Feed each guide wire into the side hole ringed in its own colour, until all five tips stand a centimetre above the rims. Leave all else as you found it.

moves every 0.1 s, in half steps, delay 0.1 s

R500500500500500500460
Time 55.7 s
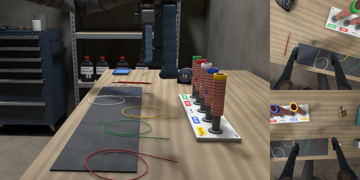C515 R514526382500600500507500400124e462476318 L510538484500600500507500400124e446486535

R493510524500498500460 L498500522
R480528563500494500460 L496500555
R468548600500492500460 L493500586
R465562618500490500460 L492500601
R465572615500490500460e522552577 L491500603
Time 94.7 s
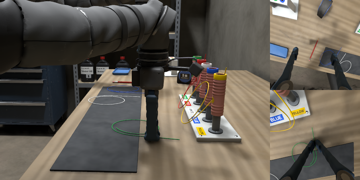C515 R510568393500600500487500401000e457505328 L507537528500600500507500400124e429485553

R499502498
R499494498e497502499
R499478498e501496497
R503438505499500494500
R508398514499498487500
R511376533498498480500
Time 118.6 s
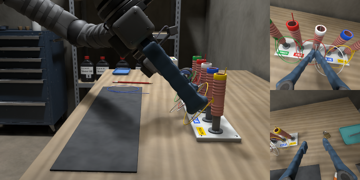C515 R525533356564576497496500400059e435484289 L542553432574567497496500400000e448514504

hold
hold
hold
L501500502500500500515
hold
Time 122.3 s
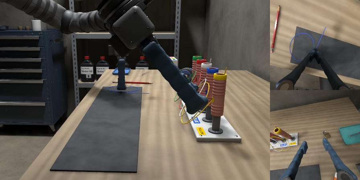C515 R525533356564576497496500400059e435484289 L487565489500600500516500401000e427504546

L499518507
L504514503500490500500
L518508499
L536504499
L563502497
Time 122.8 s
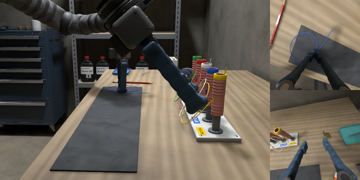C515 R525533356564576497496500400059e435484289 L491567489500600500523500403000e427506545

L577502499500502500500
L577502499
L564502499
L538500499
L521498500501504497511
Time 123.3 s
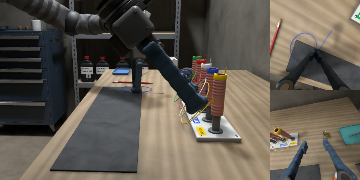C515 R525533356564576497496500400059e435484289 L503567489499600500522500403000e435506537

L511490499501516497500
L514484497501528497500
L533486493500538500500
L553492489500540500500
L565498485500540500500
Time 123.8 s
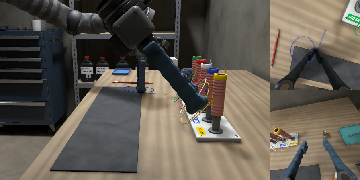C515 R525533356564576497496500400059e435484289 L508565488500600500503500400011e438505534

L562498484500536500500
L544500489502526499500
L528498493501516497500e515504473
hold
hold
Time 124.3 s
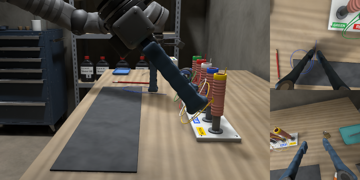C515 R525533356564576497496500400059e435484289 L517565486500600500485500401011e444505526

hold
L499500498500500500500
hold
L500500500
L500506500500496500500
L498518501500492500500
L494522501500492500500
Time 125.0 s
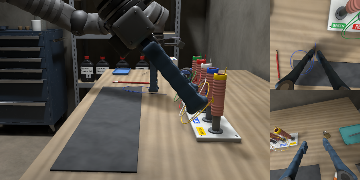C515 R525533356564576497496500400059e435484289 L517565486500600500486500401011e444506526

L491520500500494500500
L484510500
L476504502
L474502503
L480504504
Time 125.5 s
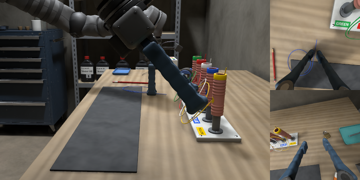C515 R525533356564576497496500400059e435484289 L514568486500600500490500401011e441507528

hold
hold
L496504500500500500489
hold
hold
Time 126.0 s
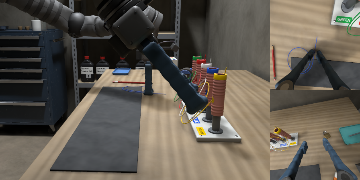C515 R525533356564576497496500400059e435484289 L512568486501600500490500401011e440508529

L498504501
hold
hold
L500500500
L500490500
L502480492
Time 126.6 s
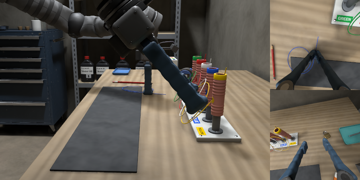C515 R525533356564576497496500400059e435484289 L512568486500600500490500401000e440508529

L508464461500498491500
L516458425499498482500
L519462394498498476500
L521472381499498473500
L521482376498498471500e519522444
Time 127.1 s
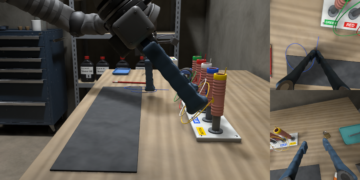C515 R525533356564576497496500400059e435484289 L514561474510600500491501400000e443507525

L522486374498498471500e520526437
L523490376496498472500
L524492375496496472500
L526494374496496472500
L526494374498498471500
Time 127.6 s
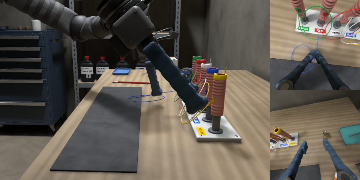C515 R525533356564576497496500400059e435484289 L519559445531595499493501400000e448511510

L529496374498498471500
L529498379498498471500
L534502388497498474500
L534504404498498476500
L529504432499498482500
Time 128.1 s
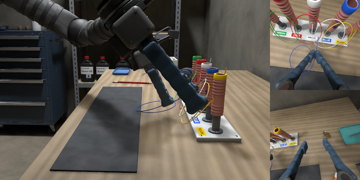C515 R525533356564576497496500400059e435484289 L525559423547588498495501400000e451514492

L518502458499500487500
L510502481
hold
L504502498499500498500
hold
